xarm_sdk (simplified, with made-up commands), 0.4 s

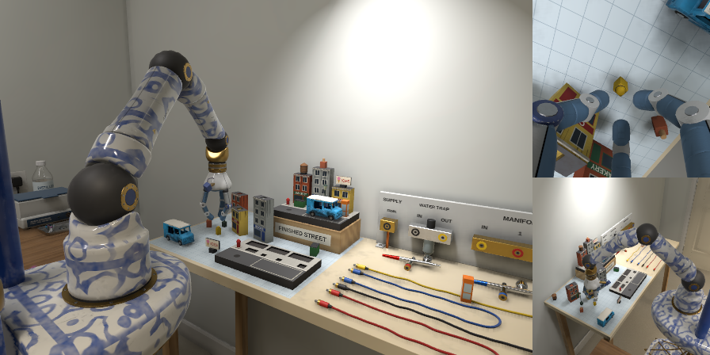R 529 215 868, -1 0 -100, 5 100 0, 27, tips 0 -22 147, 19 11 147, -19 11 147. Base. Camera -205 -575 1206, 77 61 -19, 62 -78 1
arm.set_servo_cartesian([528.6, 214.6, 868.4, 180.0, -0.4, 177.0])
arm.set_gripper_position(163)
arm.move_thumb(0.0, -21.8, 147.1)
arm.move_index(18.5, 10.9, 147.1)
arm.move_middle(-18.6, 10.6, 147.1)
base.move(0.0, 0.0, 0.0)

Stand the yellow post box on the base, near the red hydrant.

arm.set_servo_cartesian([528.2, 214.5, 862.7, 179.7, -0.1, 177.0])
arm.move_thumb(0.0, -21.9, 147.1)
arm.move_index(18.6, 11.0, 147.0)
arm.move_middle(-18.8, 10.6, 147.0)
base.move(0.0, 0.2, 0.0)
